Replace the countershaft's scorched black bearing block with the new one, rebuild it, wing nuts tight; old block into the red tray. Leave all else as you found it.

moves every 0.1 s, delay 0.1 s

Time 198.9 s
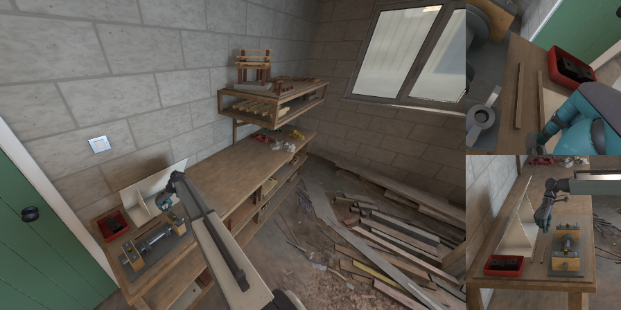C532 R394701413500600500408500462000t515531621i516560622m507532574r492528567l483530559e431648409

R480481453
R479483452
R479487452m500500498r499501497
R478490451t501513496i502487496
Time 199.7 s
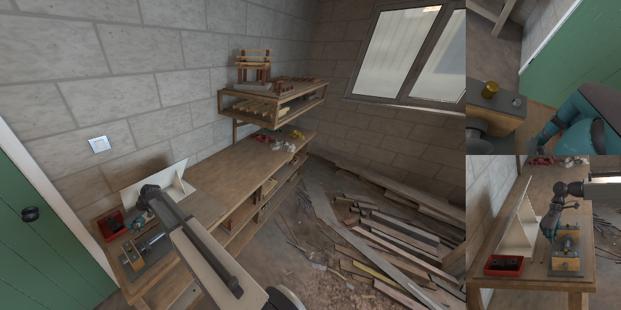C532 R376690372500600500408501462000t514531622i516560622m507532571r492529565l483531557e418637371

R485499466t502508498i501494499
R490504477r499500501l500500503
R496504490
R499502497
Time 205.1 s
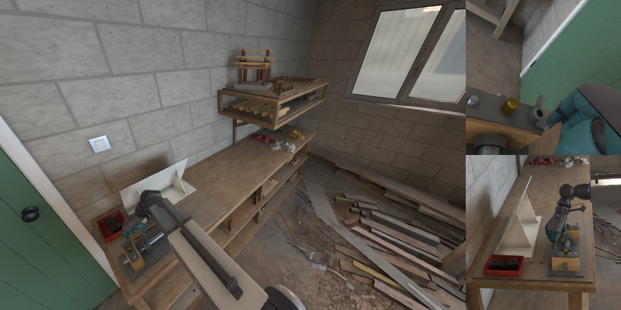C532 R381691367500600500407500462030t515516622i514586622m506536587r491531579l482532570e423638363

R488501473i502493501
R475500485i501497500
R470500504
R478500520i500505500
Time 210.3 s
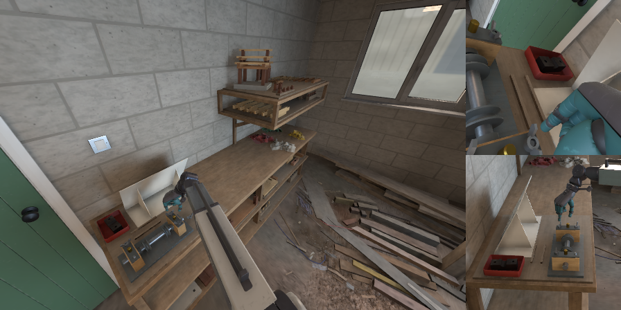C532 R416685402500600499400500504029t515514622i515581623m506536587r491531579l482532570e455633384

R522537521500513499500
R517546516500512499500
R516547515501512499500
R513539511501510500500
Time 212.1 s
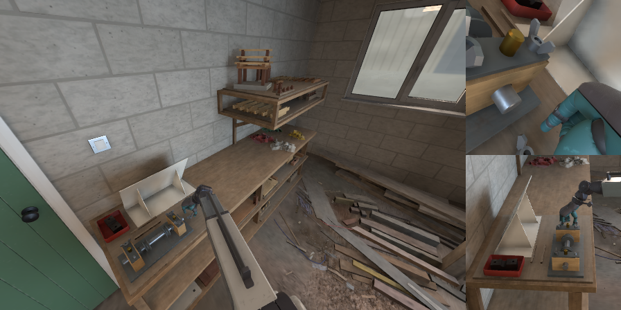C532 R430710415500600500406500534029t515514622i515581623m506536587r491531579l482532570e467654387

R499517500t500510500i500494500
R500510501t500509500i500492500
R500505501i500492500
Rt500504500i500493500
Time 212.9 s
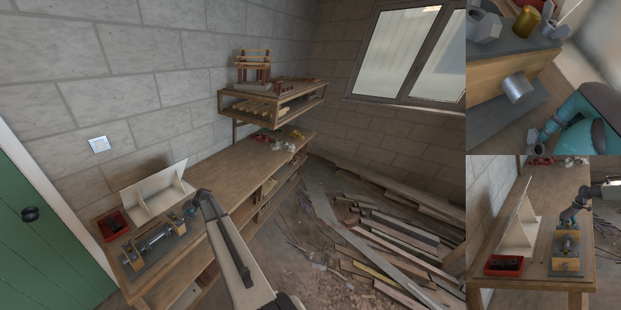C532 R430716415501600501406500534004t515531622i516564623m506536587r491531579l482532570e466659387

Rt500500499i500499500
Rt501504498i501494499m500500499r500500498l500500499
Rt501509497i501489498m500498496r500499496l501499497
R500499500t502512496i502487497l502499496
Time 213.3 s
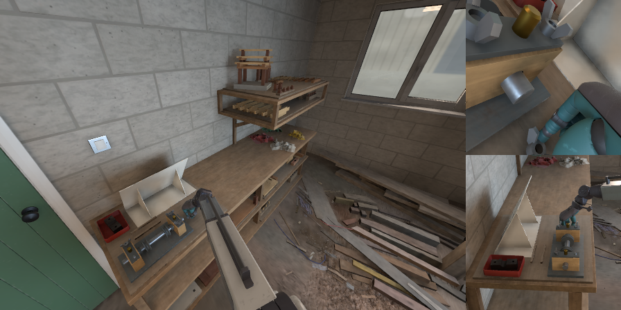C532 R430716415501600501406500534001t515533622i516563622m506536586r491531578l482532570e466659387

R500490499t501512496m500498496r500499496l502499496
R499479498499499500500t502514496m500498496r500499496l502500496
R495468493499496500500t501513496m501498496r500499496l501499496
R492461489500492500500m501499496r500499496l501499496
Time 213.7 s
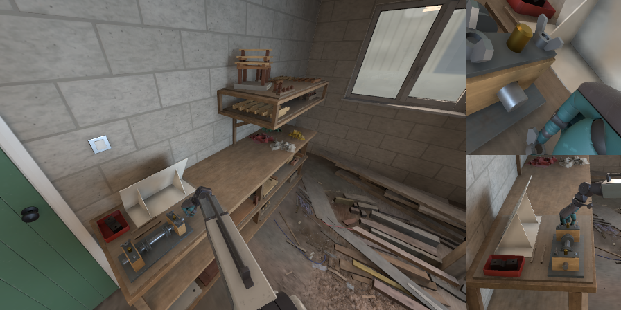C532 R430711414501600500406501533000t515533622i516562622m506533581r492530573l484531564e466656386

R490456485500490500500m500499496r500499496l501499496
R489455483500490500500t502512496i502488497m500499496r500499496
R486457479499489500500m500499496r500499496
R484463475499488500500m500499496r500499496l500501499
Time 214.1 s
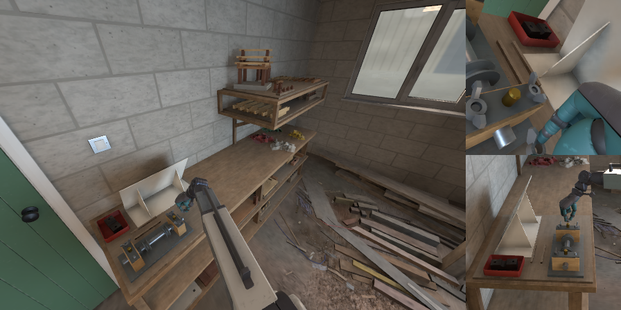C532 R425692407501600501402501520000t515533622i516562622m507532576r492529569l484530560e463641383

R479478468499488500500
R474491460499488501500i501488497m500500497r500500496l500501499
R471498457499488501500
R471500456500488500500
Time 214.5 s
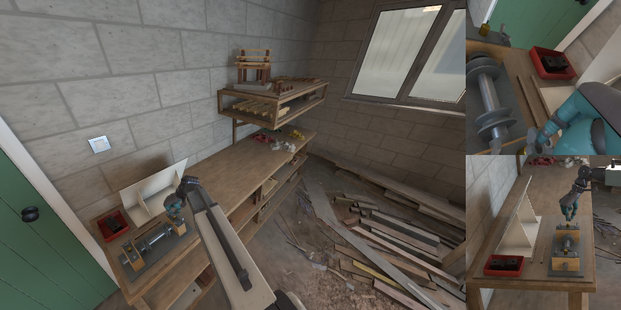C532 R416684393500600500400500503000t515533622i516562622m507531572r492528566l483531558e457632376

R471501456500489500500m500501498r500500497
R471502456499489500500
R472502457499489500500
R471501456499489501500
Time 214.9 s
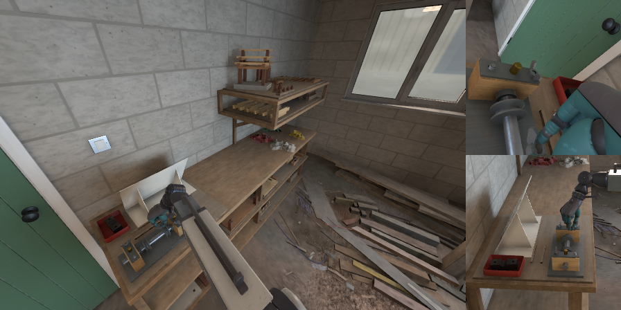C532 R404685374501600501401501486000t515533622i516562622m507532570r492528565l483531557e447632363

R472501457499490501500
R472502457499490500500
R473504460499490500500
R476507464499490501500
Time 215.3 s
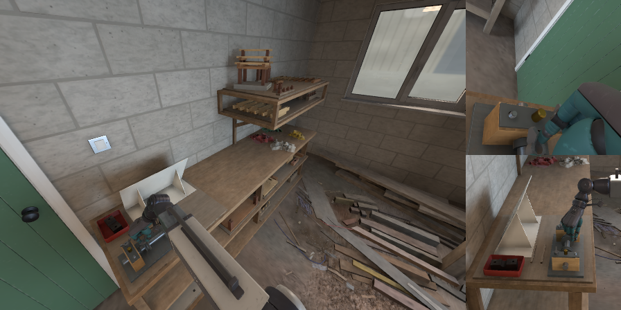C532 R392685356501600501404501472000t515533622i516562622m507532570r492528565l483531557e436633351

R483511474499492501500
R489512484500495500500
R494508493500497500500
R498503498
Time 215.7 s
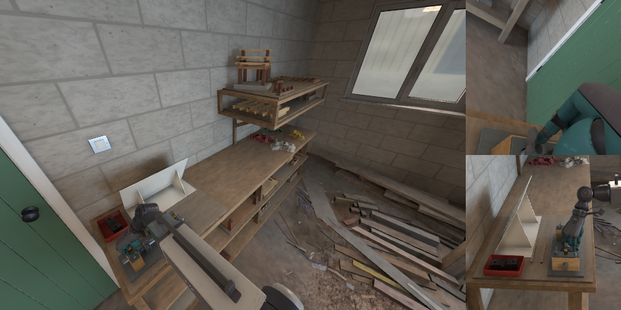C532 R385689346501600501407501462000t515533622i516562622m507532570r492528565l483531557e429636344

hold
hold
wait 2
R501500502
hold
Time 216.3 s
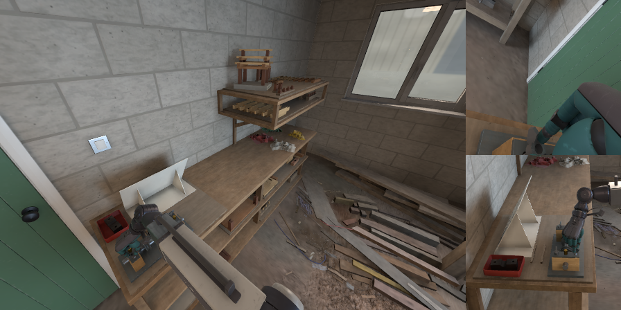C532 R385690345501600501408501461000t515533622i516562622m507532570r492528565l483531557e428637344

hold
hold
R501501501500500501500
R502503501501500502500
R502505501
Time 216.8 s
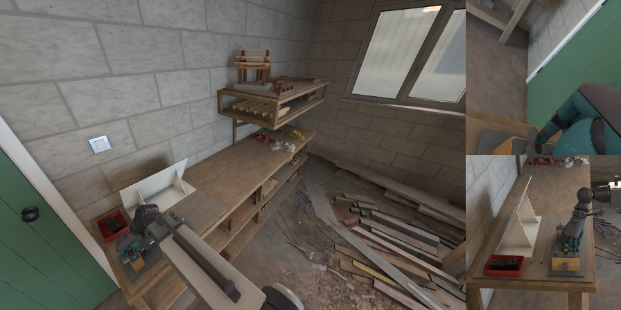C532 R386690346500600501408500462000t515533622i516562622m507532570r492528565l483531557e428637344

R501505501
hold
hold
hold
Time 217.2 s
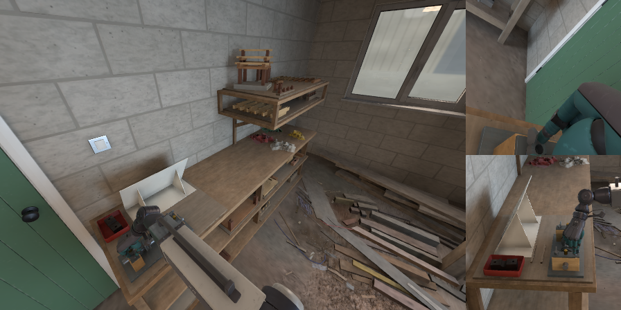C532 R386692346499600501408500462000t515533622i516562622m507532570r492528565l483531557e429638343

R500500502499500499500t501509497i501491498l500501500
R500501502497500499500t500503499i500497499r500500499l500501500
Rt500499500i500501500r500500501l500500501
Rr500500501l500499501
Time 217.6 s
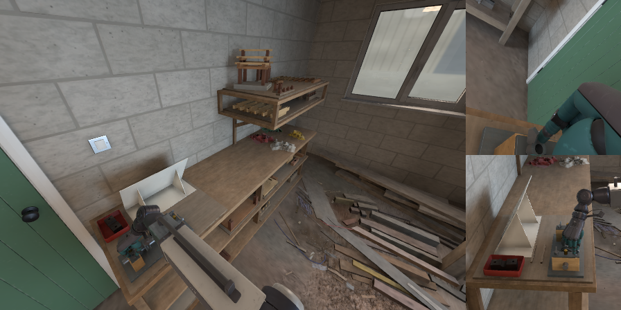C532 R386692346500600499408500462000t515533622i516563622m507532570r492528564l483531557e429639344

Rt500499500
Rt500499500i500501500r500500499
Rt500497500i499503501
Rt500494500i499507501m500500504r500500503l500500502
Rt500491500i499509501m500501507l500501505
Rt500489500i500510500m500503512r499502507l500500507
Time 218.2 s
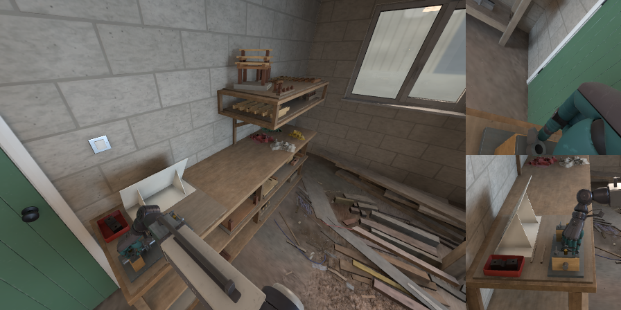C532 R386692346500600499408499462008t515528622i515569623m507532572r492528567l483530558e429639345

Rt500490500i500508500r499501506l500501508
Rr499501505l500501505
Rm499501503r500501503l500502504
Rm499501503r500501503l500501502
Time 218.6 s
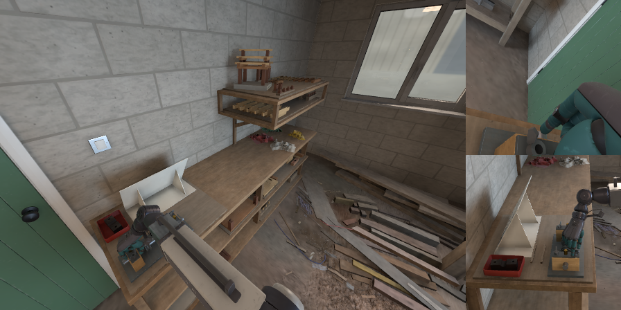C532 R386692346500600499408499462025t514517622i515578623m507535583r492530575l482532566e429639345

R502499506l500501502
R506497518501500499500m500501503r500501502l500501502
R513496524l500500503
R522498522l500500502
R528500511m500500501
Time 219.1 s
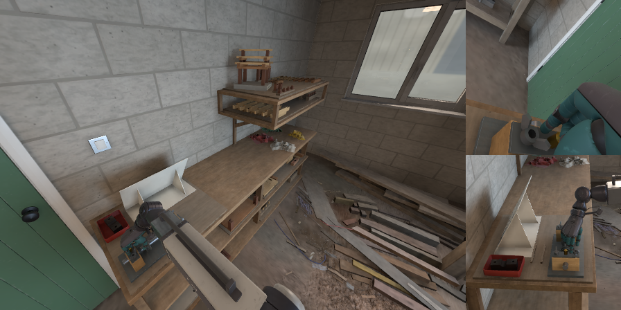C532 R388691351501600500408500462026t515516622i515578623m506536586r492531578l482533569e430638349

R528501495l500500501
R520501480
R504501472500500500500i501497500
R487501475
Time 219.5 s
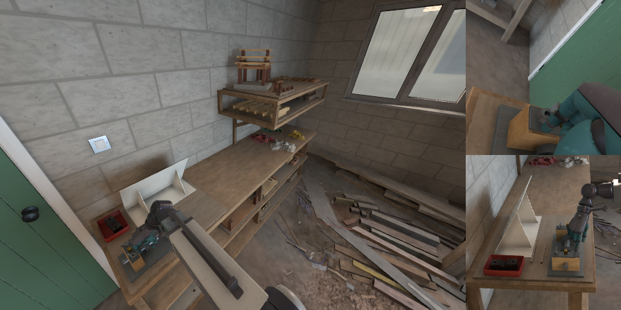C532 R398691350500600500408500462027t514516622i514579623m506536587r492531578l482532570e440638347

R474500487i501500499
R472500504i501503499
R478500521i500506499
R493500529i499508500
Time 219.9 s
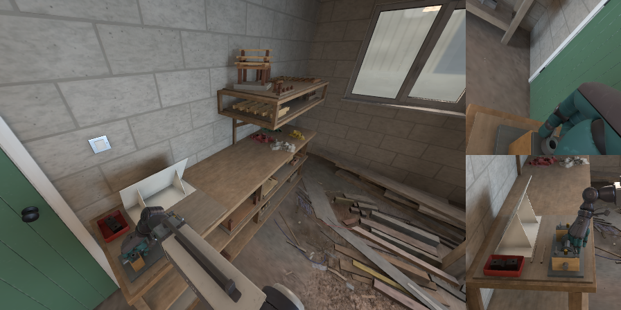C532 R390691344501600500408501462023t515516622i516572622m506536587r492531578l482532570e433638343

R511500529i498507500
R524501519i498503500
R530501502i499498501
R524501485i499495501
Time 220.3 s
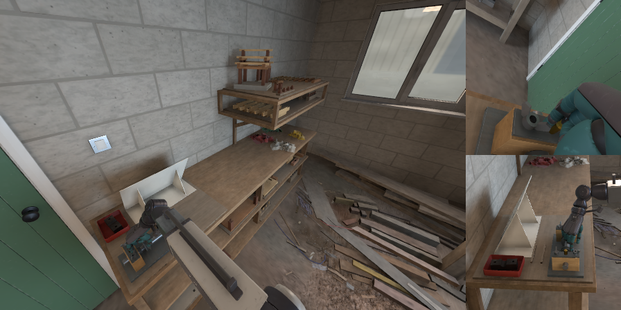C532 R393691354500600500408500462029t515516622i515585622m506536587r492531578l482532570e434638351

R511501473i501491501
R494500472i502492501
R478500481i502496500
R471500497
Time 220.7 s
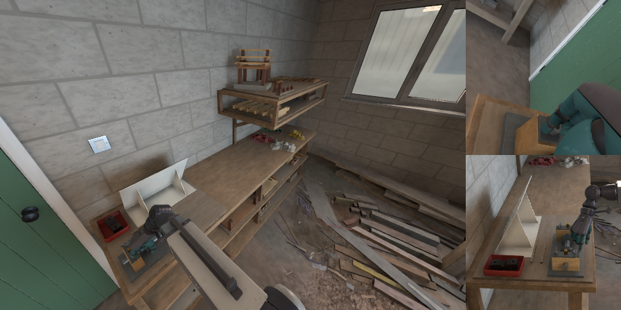C532 R397692345500600500408500462025t515516622i514577623m506536587r492531578l482532570e439638343

R474500515
R487500527i499507500
R504501531i499508500
R520501523i498504500
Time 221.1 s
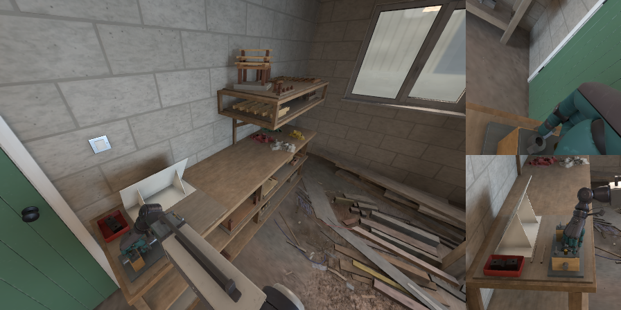C532 R388691349501600500408501461025t515516622i516576623m506536587r492531578l482532570e430638347

R530501508
R528501491
R516501477i500493500
R500500472i501493501
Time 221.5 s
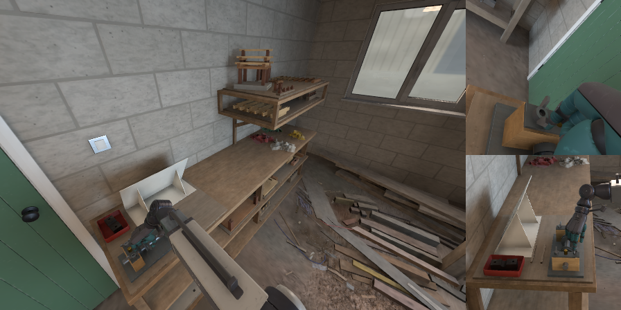C532 R397692352500600500408500462029t515516622i513584623m506536587r492531578l482532570e439638349

R483500476i502495500
R473500491
R472501509
R482501523i500506500
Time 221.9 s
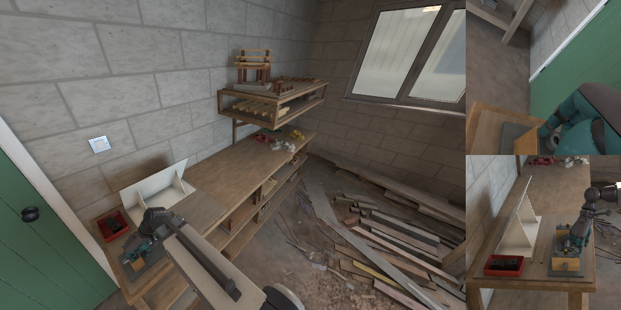C532 R392692344500600500408500462023t515516622i516572623m506536587r492531578l482532570e435638342

R498500531i499507500
R514500528i498505500
R527501514i498501500
R529501497
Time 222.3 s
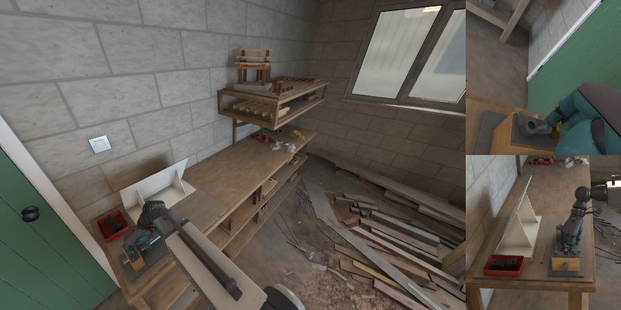C532 R390692353500600500408500461028t515516622i516582623m506536587r492531578l482532570e432639351

R522500481i500495501
R506500473i501493501
R488501473i502494501
R476501485i501498500
